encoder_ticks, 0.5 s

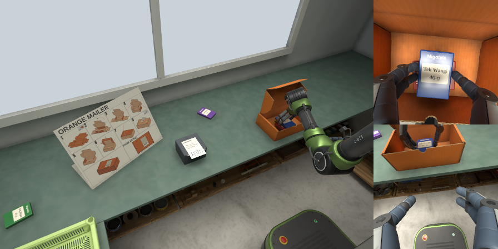R joints -58 -38 124 -21 -28 146, 319 -39 867, 74 -1 -67, -4 -100 -2, 79, tips 0 -49 145, 12 47 147, -12 48 146. L joints -22 9 93 33 -75 105, 544 -18 853, 26 0 -97, -1 -100 0, 65, tips 0 40 145, 12 -42 147, -12 -42 146. Torso joints 656. Base. Camera -58 877 1685, 66 -31 -68, -43 -90 0
1385,1611,3457,1805,1731,3708,79,0,-49,145,12,47,147,-12,48,146,1792,2152,3106,2420,1193,3246,65,0,40,145,12,-42,147,-12,-42,146,656,0,0,2048

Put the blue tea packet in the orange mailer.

1446,1803,3246,1647,1802,3759,79,0,-49,145,12,47,147,-12,48,147,1784,2134,3177,2411,1153,3282,79,0,48,145,12,-46,147,-12,-51,146,656,0,0,2048
